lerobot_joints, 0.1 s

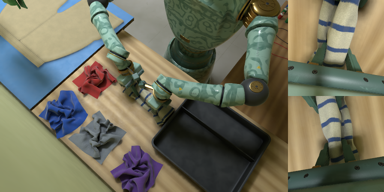R joints 84 24 -83 91 106 -72 -7, 527 14 19, -1 52 -86, 100 -1 -2, 29. L joints 99 32 -99 96 113 -90 1, 528 120 15, -1 -8 -100, -100 1 1, 44. Torso joints 213. Base. Camera 856 304 933, -32 -26 -91, -65 76 1
{"right_j1.pos": 83.8, "right_j2.pos": 24.4, "right_j3.pos": -82.9, "right_j4.pos": 91.4, "right_j5.pos": 105.9, "right_j6.pos": -71.9, "right_j7.pos": -6.9, "right_grip.pos": 26, "left_j1.pos": 98.9, "left_j2.pos": 31.5, "left_j3.pos": -99.0, "left_j4.pos": 96.0, "left_j5.pos": 113.2, "left_j6.pos": -89.6, "left_j7.pos": 0.8, "left_grip.pos": 40, "t1.pos": 213.4, "forward.pos": 0.0, "left.pos": 0.0, "turn_left.pos": 0.0}

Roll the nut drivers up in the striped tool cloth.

{"right_j1.pos": 83.7, "right_j2.pos": 24.4, "right_j3.pos": -82.8, "right_j4.pos": 91.2, "right_j5.pos": 106.2, "right_j6.pos": -72.1, "right_j7.pos": -7.5, "right_grip.pos": 23, "left_j1.pos": 98.8, "left_j2.pos": 31.6, "left_j3.pos": -99.0, "left_j4.pos": 96.3, "left_j5.pos": 112.5, "left_j6.pos": -89.3, "left_j7.pos": 1.0, "left_grip.pos": 36, "t1.pos": 213.3, "forward.pos": 0.1, "left.pos": 0.0, "turn_left.pos": 0.0}
